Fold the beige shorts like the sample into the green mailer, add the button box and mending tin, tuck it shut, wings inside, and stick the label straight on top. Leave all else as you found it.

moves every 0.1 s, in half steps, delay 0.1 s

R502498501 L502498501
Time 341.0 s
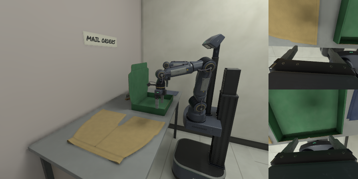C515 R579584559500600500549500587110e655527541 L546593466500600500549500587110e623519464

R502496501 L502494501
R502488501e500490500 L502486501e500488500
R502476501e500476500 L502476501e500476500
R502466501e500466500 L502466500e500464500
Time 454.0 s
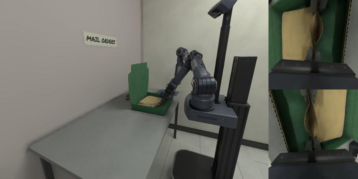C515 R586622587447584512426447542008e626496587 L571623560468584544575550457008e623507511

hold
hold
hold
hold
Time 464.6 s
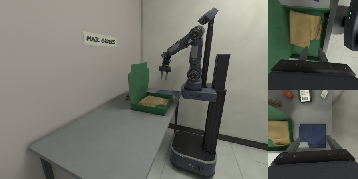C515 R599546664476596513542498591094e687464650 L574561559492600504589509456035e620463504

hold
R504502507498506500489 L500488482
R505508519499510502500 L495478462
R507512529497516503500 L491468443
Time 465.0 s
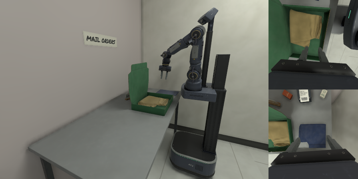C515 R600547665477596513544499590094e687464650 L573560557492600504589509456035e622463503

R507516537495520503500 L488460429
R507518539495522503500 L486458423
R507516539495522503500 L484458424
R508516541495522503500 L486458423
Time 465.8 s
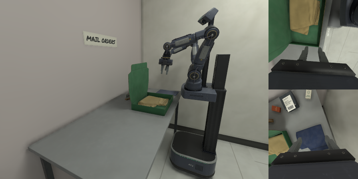C515 R602555684476596513572508569083e684466655 L566541523492600505589509456035e643465495

R507516537497520503500 L488460429
R505514532497518503500 L488468441
R503508522499512502500 L493478461
R503504512 L497488478
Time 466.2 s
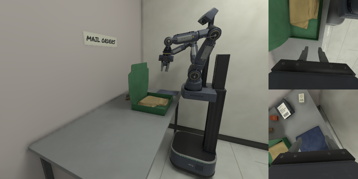C515 R603558690476596513579511560083e683467657 L563534511492600505589509456035e644465495

hold
R502498500500500500500
hold
B501500501
B508497510
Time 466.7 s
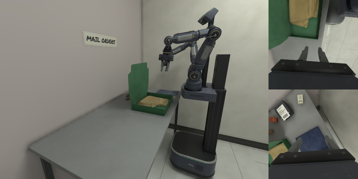C515 R603558691476596514580511559083e682467657 L563534510492600504589509456035e644465495

R501500498 B522493525
B537489540
B546487550
B551486557
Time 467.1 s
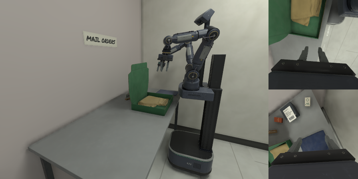C515 R584558692475596512574512566083e669467664 L560533508492600504593509464035e643465499

B549487554
B541489546
B527492531
B513496515
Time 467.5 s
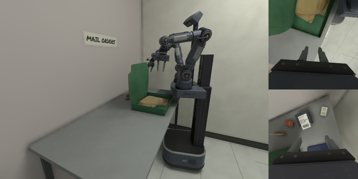C515 R549559691474596507564511576083e637467676 L554534506492600502597508478035e637465509

hold
hold
hold
hold
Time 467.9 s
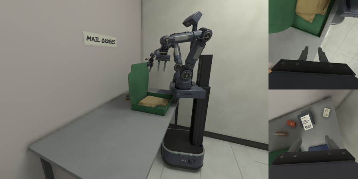C515 R547558690473596507562511577083e632467678 L554533505491600502598509480035e637465511

hold
hold
hold
R498512511500502500500
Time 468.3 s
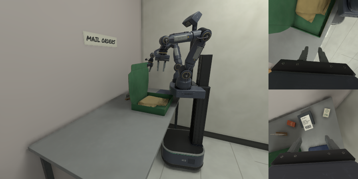C515 R547558690473596507562511577083e632467678 L554534505491600502598509480035e636465511

R493530524502504500500
R490544535501506498500
R489554542501508498500
R488558546503510497500
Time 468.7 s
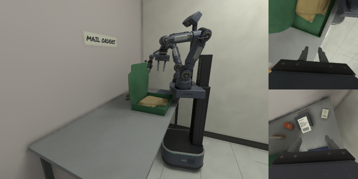C515 R545566696475596509565510575083e628469680 L554534505491600502598509480035e636465511

R488558546503510497500
R486558546504508499500
R487558548504508499500
R486556546504510499500
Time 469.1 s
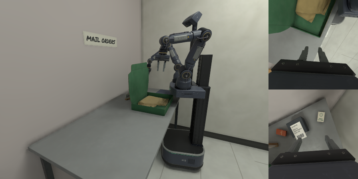C515 R541581708478597513571506570083e615477688 L554534505491600502598509480035e636465511

R488556544504510499500
R488558546503508497500
R488558546503508497500
R486558546504508499500
